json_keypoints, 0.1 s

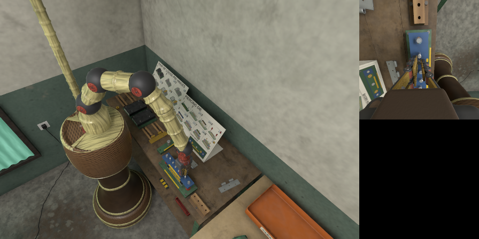R 415 -394 943, 0 0 -100, -98 -22 0, 10. Base. Camera 113 -937 2173, 29 58 -76, 91 -41 3
{"arm": {"points": [415.8, -394.2, 1063.3, 429.9, -391.1, 943.3, 400.8, -397.7, 943.4]}, "base": [0.0, 0.0, 0.000]}

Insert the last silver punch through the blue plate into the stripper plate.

{"arm": {"points": [416.6, -394.0, 1063.5, 437.9, -389.1, 943.4, 393.9, -399.0, 943.6]}, "base": [0.0, -0.2, 0.000]}
